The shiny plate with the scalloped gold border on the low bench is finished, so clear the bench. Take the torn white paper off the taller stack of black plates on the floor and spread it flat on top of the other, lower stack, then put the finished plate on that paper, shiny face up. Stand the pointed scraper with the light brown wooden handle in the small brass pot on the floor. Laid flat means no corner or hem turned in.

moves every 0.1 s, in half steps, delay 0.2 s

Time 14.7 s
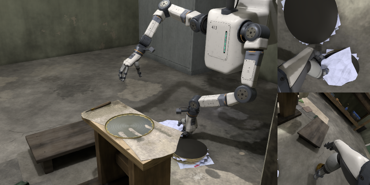C523 R486637638501600501414501449096t515488623i521606624m504606625r487607622l472604602e539547693 L554702600461558571472419551022t515472624i521435625m504434625r487434622l472432609e617626546

L520472461488500494500e528500485
L520456465491500495500
L515438476e527496478
L507420486e527498487
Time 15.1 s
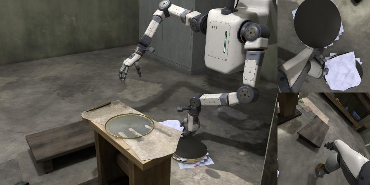C523 R486637638501600501414501449096t515488623i521606624m504606625r487607622l472604602e539547693 L558699594463565566469424557022t515471624i521435625m504434625r487434622l473432609e620625543

L505410491
L504414493
L500446496e505498498
L500480500
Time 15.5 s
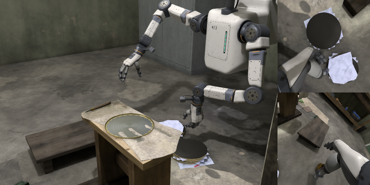C523 R486637638501600501414501449096t515488623i521606624m504606625r487607622l472604602e539547693 L560683590464567565468426559022t515471624i521435625m504434625r487434622l473432609e625624539

hold
hold
hold
hold
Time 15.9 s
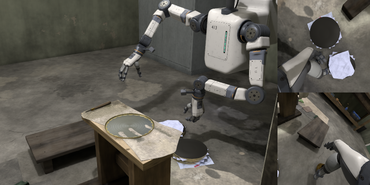C523 R486637638501600501414501449096t515488623i521606624m504606625r487607622l472604602e539547693 L560675589464567565468426559022t515471624i521435625m504434625r487434622l473432609e626624538

R507504481504492506500t500511501i500489501m500488500r500488500l500491504 L504484493500506500500
R513506462510484512500 L509468487500512500500
R512506455511482514500t500513501i500487500m500488500r500489500e516598522 L510462485498514499500
R510504463511482514500t500506500i500497500m500499500r500495500l500496502e530630520 L509464487498514499500
R513504453513480518500t500512501i500495501m500496500r500494500l501495503e529640501 L513460480500516500500
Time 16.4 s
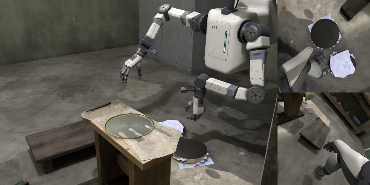C523 R488637632495600505418499442082t515498624i521595625m504596625r488596622l472596606e539553695 L562671588468567567471426561022t515471624i521435625m504434625r487434622l473432609e626623536

R520508434519472523500t500505500i500495500m500495500l501494503e514636473 L522446466500522500500
R525506412526464529500i500496500m500495500r500495500 L533440454500526500500
R529506405529462531500i500498499m500496500 L542442445500530500500
R529504400531460532500t500510500i500496500m500497500 L548448437500530500500
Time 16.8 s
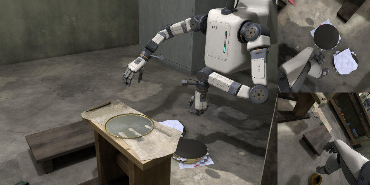C523 R490639620478596515431495428066t515508625i521588626m504590625r488589622l473590609e544582695 L566660582478568570480426564022t515471624i521435625m504434625r487434622l473432609e626620530

R527504404531460532500t501523498i500490500m500494500 L551458432500528500500
R528502406534460531500t500498500i500501500m500499500 L553464428500528500500
R525502412535462529500i500504500 L554472429501526498500e560420441
R524502413535462527500 L557480428501524498500e565408448
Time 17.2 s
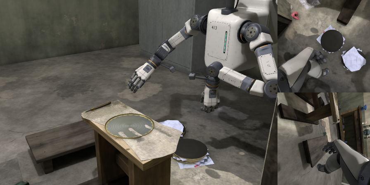C523 R495639599450583526457502410047t516521624i521581626m504585625r488587622l473589609e540602677 L577649568493568573494426567022t515471624i521435625m504434625r487434622l473432609e634611516

R523500415535462527500 L559486425500524500500
R521500419536460525500 L559490425502522501500
R520500422537460524500 L557494424503520499500
R520498422537460524500 L554498431501518498500
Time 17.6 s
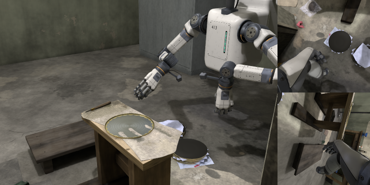C523 R500638580427562528482521404064t515507625i521587626m504587625r488587622l473589609e536610658 L590645552507567574506426567022t515471624i521435625m504435625r487434622l473432609e648591505

R517498428537460524500 L533500458
R515498431536458521500 L509500487500504500500
R514496433537458519500 L501500498
R512496437536458518500
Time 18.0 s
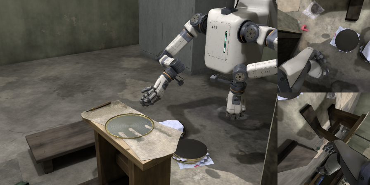C523 R503637563410540517504548412065t515507625i521587626m504587625r488587622l473589609e533610641 L599644540514567573513426566022t515471624i521435625m504434625r487434622l473432609e657570502

R509496439536456518500
R508494441536454518500
R507494443534454517500
R505494446534454517500
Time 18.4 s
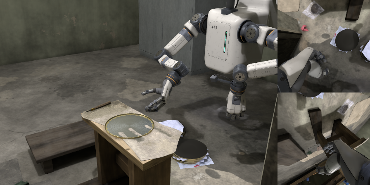C523 R505635548403525495521572434065t515507625i521587626m504587625r488587622l473589609e530605629 L599644540515567573513426565022t515471624i521435625m504434625r487434622l473432609e657570502

R501494449534454517500
R501492451532452516500
R500494453530452516500
R497494453529450517500
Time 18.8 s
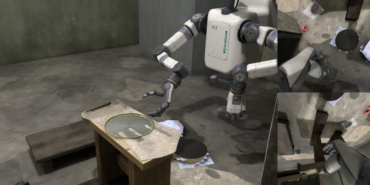C523 R506634535407517467529589464065t515507625i521587626m504587625r488587622l473589609e527599621 L599644540515567573513426566022t515471624i521435625m504434625r487434622l473432609e657570502

R494494454529448517500
R493494456528448516500
R490494459525448517500
R489494456523450516500
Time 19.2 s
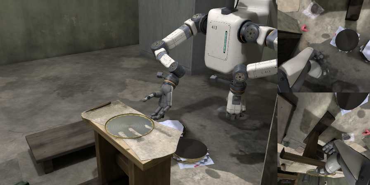C523 R506633524423517438525597495065t515507625i521587626m504587625r488587622l473589609e524591616 L599644540514567573513426566022t515471624i521435625m504434625r487434622l473432609e657570502

R485494445518462514500
R480496434512474508500
R477500436
R476502445502496501500
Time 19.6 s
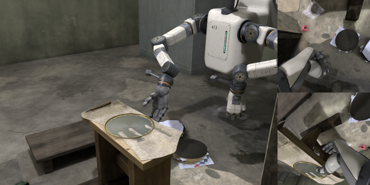C523 R503632512445520419513598516065t515507625i521587626m504587625r488587622l473589609e524583610 L599644540514567573513426566022t515471624i521435625m504434625r487434622l473432609e657570502

R486502470
hold
hold
hold
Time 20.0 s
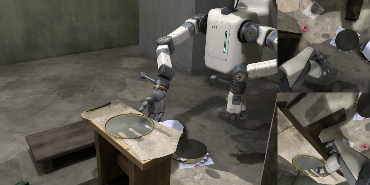C523 R499632503448521418511598518065t515507625i521587626m504587625r488587622l473589609e530581600 L599644540515567573513426566022t515471624i521435625m504434625r487434622l473432609e657570502

hold
R500502500
R499512493
R499520488
R501522489
R501520494
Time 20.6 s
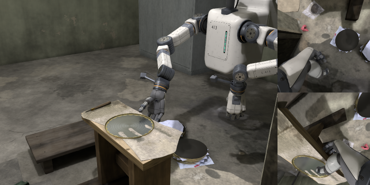C523 R499633502447521418511598518065t515507625i521587626m504587625r488587622l473589609e531582599 L599644540514567573513426566022t515471624i521435625m504434625r487434622l473432609e657570502

R502516496
R500514500
R504510506
R511506514t500503500
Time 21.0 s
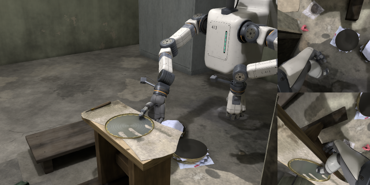C523 R499637501447521418511598518066t515506625i521587626m504587625r488587622l473589609e535584596 L599644540515567573513426566022t515471624i521435625m504434625r487434622l473432609e657570502

R514504521t500505500
R514502525t500506500
R512502524t500507500
R512502524t500507500
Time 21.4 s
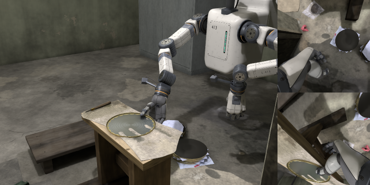C523 R501638503448521417511598518069t515503624i521587626m504587625r488587622l473589609e532585599 L599644540514567573513426566022t515471624i521435625m504434625r487434622l473432609e657570502

R515502523t500507500
R515502523t500507500
R514504525t500507500
R514504525t500507500
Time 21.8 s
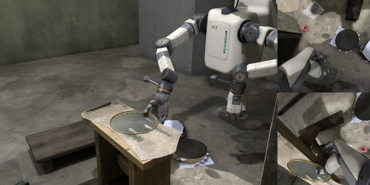C523 R504637508448521417511598518067t515505624i521587626m504587625r488587622l473589609e528585604 L599644540514567573513426566022t515471624i521435625m504434625r487434622l473432609e657570502

R510502516t500507500
Rt500508500
hold
hold
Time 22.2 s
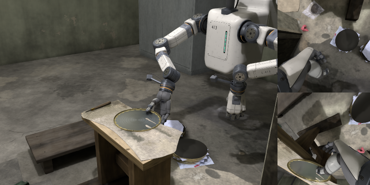C523 R507637512448521417511598518066t515506624i521587626m504587625r488587622l473589609e526586608 L599644540514567573513426566022t515471624i521435625m504434625r487434622l473432609e657570502

R502502501497500501500t500503500i500489500m500488500r500488500l500490500
R500498500496500503500t500501500
R499496502496500503500i500489500m500488500r500488500l500491499
R499494502496500503500i500488500m500488500r500488500l500491499
